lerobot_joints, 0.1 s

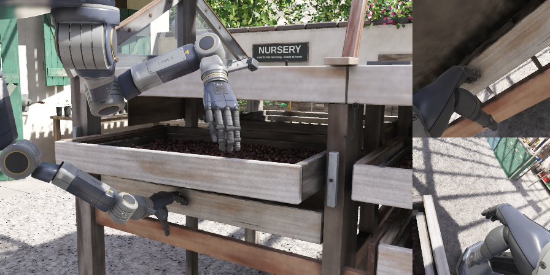R joints -36 68 72 104 -104 -98 69, 355 -374 997, 8 0 -100, -73 -68 -5, 96, tips 15 -12 123, 21 106 124, 4 106 125, -13 107 122, -28 104 102. L joints -40 24 -7 33 -104 -45 126, 564 -60 694, 65 -1 -76, -76 2 -65, 96, tips 15 12 123, 21 -106 124, 4 -106 125, -12 -107 122, -28 -104 102. Torso joints 592. Camera -521 -880 1149, 83 54 -14, 54 -84 0
{"right_j1.pos": -35.8, "right_j2.pos": 68.4, "right_j3.pos": 72.4, "right_j4.pos": 103.7, "right_j5.pos": -104.2, "right_j6.pos": -97.6, "right_j7.pos": 68.9, "right_grip.pos": 100, "right_thumb_x.pos": 14.9, "right_thumb_y.pos": -12.0, "right_thumb_z.pos": 123.1, "right_index_x.pos": 21.1, "right_index_y.pos": 105.6, "right_index_z.pos": 124.2, "right_middle_x.pos": 3.9, "right_middle_y.pos": 106.3, "right_middle_z.pos": 125.3, "right_ring_x.pos": -12.6, "right_ring_y.pos": 106.7, "right_ring_z.pos": 121.6, "right_little_x.pos": -28.1, "right_little_y.pos": 104.4, "right_little_z.pos": 102.2, "left_j1.pos": -40.4, "left_j2.pos": 23.7, "left_j3.pos": -6.8, "left_j4.pos": 32.6, "left_j5.pos": -104.4, "left_j6.pos": -44.8, "left_j7.pos": 125.5, "left_grip.pos": 100, "left_thumb_x.pos": 15.1, "left_thumb_y.pos": 12.2, "left_thumb_z.pos": 123.0, "left_index_x.pos": 21.3, "left_index_y.pos": -106.3, "left_index_z.pos": 124.0, "left_middle_x.pos": 4.4, "left_middle_y.pos": -106.0, "left_middle_z.pos": 125.0, "left_ring_x.pos": -12.1, "left_ring_y.pos": -107.3, "left_ring_z.pos": 121.7, "left_little_x.pos": -28.2, "left_little_y.pos": -104.4, "left_little_z.pos": 102.2, "t1.pos": 591.6}

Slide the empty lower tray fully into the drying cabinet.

{"right_j1.pos": -35.7, "right_j2.pos": 68.5, "right_j3.pos": 72.4, "right_j4.pos": 103.1, "right_j5.pos": -104.2, "right_j6.pos": -97.8, "right_j7.pos": 69.3, "right_grip.pos": 100, "right_thumb_x.pos": 14.9, "right_thumb_y.pos": -12.0, "right_thumb_z.pos": 123.1, "right_index_x.pos": 21.1, "right_index_y.pos": 105.6, "right_index_z.pos": 124.3, "right_middle_x.pos": 3.9, "right_middle_y.pos": 106.3, "right_middle_z.pos": 125.3, "right_ring_x.pos": -12.6, "right_ring_y.pos": 106.7, "right_ring_z.pos": 121.6, "right_little_x.pos": -28.2, "right_little_y.pos": 104.3, "right_little_z.pos": 102.2, "left_j1.pos": -39.0, "left_j2.pos": 26.0, "left_j3.pos": -6.9, "left_j4.pos": 30.0, "left_j5.pos": -104.9, "left_j6.pos": -43.0, "left_j7.pos": 126.2, "left_grip.pos": 100, "left_thumb_x.pos": 15.0, "left_thumb_y.pos": 12.0, "left_thumb_z.pos": 123.1, "left_index_x.pos": 22.0, "left_index_y.pos": -112.0, "left_index_z.pos": 121.8, "left_middle_x.pos": 4.2, "left_middle_y.pos": -112.5, "left_middle_z.pos": 124.1, "left_ring_x.pos": -12.3, "left_ring_y.pos": -111.1, "left_ring_z.pos": 120.8, "left_little_x.pos": -28.2, "left_little_y.pos": -104.3, "left_little_z.pos": 102.2, "t1.pos": 591.6}
